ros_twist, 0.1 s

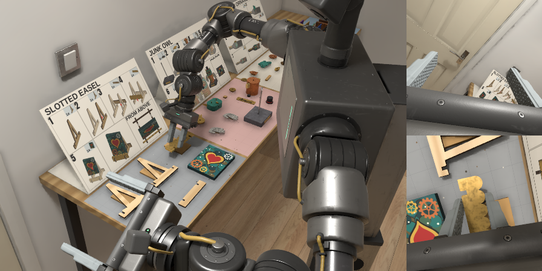R 450 -252 910, 18 30 -94, 85 -52 0, 34. L 462 457 1327, 90 -42 -7, -35 -83 43, 110. Base. Camera 276 853 1791, 6 -79 -61, -100 -9 3

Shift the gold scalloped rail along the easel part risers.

right_twist: {linear: {x: 0.004, y: -0.039, z: -0.047}, angular: {x: 0.00, y: 0.00, z: 0.00}}
right_gripper: {position: 0.000}
left_twist: {linear: {x: 0.000, y: 0.000, z: 0.000}, angular: {x: 0.00, y: 0.00, z: 0.00}}
left_gripper: {position: 0.110}
cmd_vel: {linear: {x: 0.000, y: 0.000}, angular: {z: 0.00}}
